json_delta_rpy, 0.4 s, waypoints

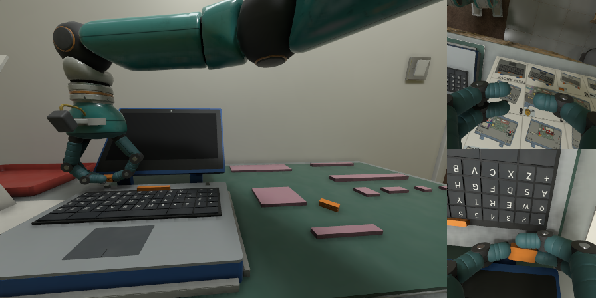R 511 127 49, -1 -1 -100, 3 100 -1, 14, tips 0 -20 129, 12 2 128, -12 21 131. L 371 342 250, 0 1 -100, 1 100 1, 24, tips 0 22 129, 12 -20 131, -12 -20 130. Base. Camera 188 -23 165, 95 -25 -18, -25 -97 0

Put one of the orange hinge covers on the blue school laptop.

{"right": {"position": {"x": 1.7, "y": 4.6, "z": -4.5}, "rotation": {"roll": 0.4, "pitch": -0.2, "yaw": 0.1}, "grip": 0.01, "thumb": {"thumb_x": 0.0, "thumb_y": 5.0, "thumb_z": -2.6}, "index": {"index_x": 0.0, "index_y": 0.7, "index_z": 0.1}, "middle": {"middle_x": 0.0, "middle_y": -9.0, "middle_z": -3.3}}, "left": {"position": {"x": 0.0, "y": -0.5, "z": 0.1}, "rotation": {"roll": -0.4, "pitch": 0.2, "yaw": 0.1}, "thumb": {"thumb_x": 0.0, "thumb_y": 0.6, "thumb_z": 0.0}, "index": {"index_x": 0.0, "index_y": -0.2, "index_z": 0.5}, "middle": {"middle_x": 0.0, "middle_y": 0.1, "middle_z": 0.1}}, "base": {"forward": -0.4, "left": 0.0, "turn_left": 0.0}}
